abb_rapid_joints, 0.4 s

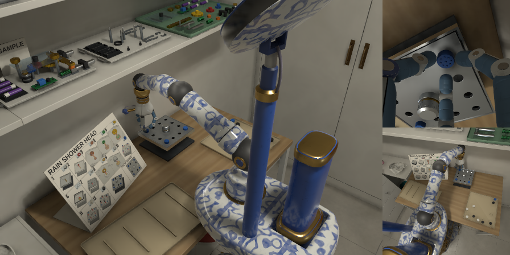R joints -1 62 -20 52 19 70 41, 679 -72 115, 0 1 -100, 55 -83 -1, 28, tips 0 -22 146, 19 10 146, -19 11 146. Torso joints 578. Base. Camera -408 829 1118, 53 -61 -59, -76 -65 -2
MoveAbsJ [-1.5,61.5,-19.6,51.6,18.7,69.5,41.4], vmax, fine, tool0;
g_MoveTo 27.6;
Set_thumb [0.0,-22.2,146.0];
Set_index [18.9,10.4,145.7];
Set_middle [-18.8,10.7,145.8];
Set_torso [577.9];
Set_base [0.0,0.0,0.0];

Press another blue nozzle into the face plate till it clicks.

MoveAbsJ [-1.5,61.2,-19.7,51.4,18.6,70.2,41.5], vmax, fine, tool0;
g_MoveTo 16.9;
Set_thumb [0.0,-14.9,146.9];
Set_index [14.1,8.3,146.5];
Set_middle [-14.0,7.6,146.7];
